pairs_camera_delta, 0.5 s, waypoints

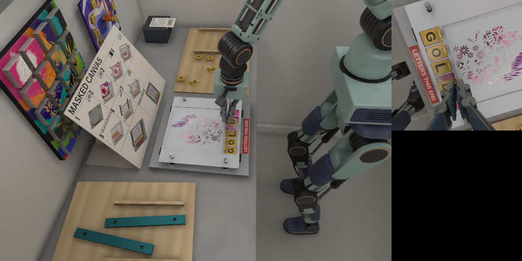R 103 -47 936, 2 55 83, -99 -11 10, 3. Base. Camera 799, -6 -62 -78

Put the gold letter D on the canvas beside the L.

position x=+2 y=+10 z=+6 rotation rx=-0.2 ry=-0.5 rz=-0.7 grip=-3 | base forward=+0 left=+0 turn_left=+0.0
